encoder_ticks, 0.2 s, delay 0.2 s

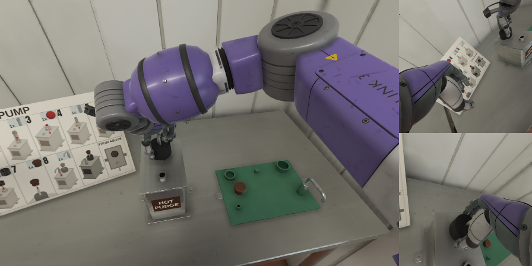R joints 111 12 -110 92 66 -93 126, 511 -34 1035, 0 0 -100, 72 -70 0, 63, tips 15 8 124, 24 86 126, 7 86 126, -10 40 62. L joints 34 89 -12 121 89 -61 9, 402 323 1134, 0 1 -100, -91 41 0, 37, tips 15 -21 125, 24 -73 125, 6 -73 126, -10 -40 66. Torso joints 514. Base. Head -17 41. Camera 113 -25 1418, 72 -22 -66, -30 -96 0
3305,2189,800,3093,2795,993,3478,63,15,8,124,24,86,126,7,86,126,-10,40,62,2430,3064,1916,3430,3056,1350,2147,37,15,-21,125,24,-73,125,6,-73,126,-10,-40,66,514,0,0,2048,1852,2518

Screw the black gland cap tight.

3337,2367,763,3252,2665,1348,3019,63,15,8,124,24,85,126,7,85,126,-10,40,65,2431,3062,1917,3430,3054,1347,2147,37,15,-21,125,24,-73,125,6,-73,126,-10,-40,66,514,0,0,2048,1852,2518
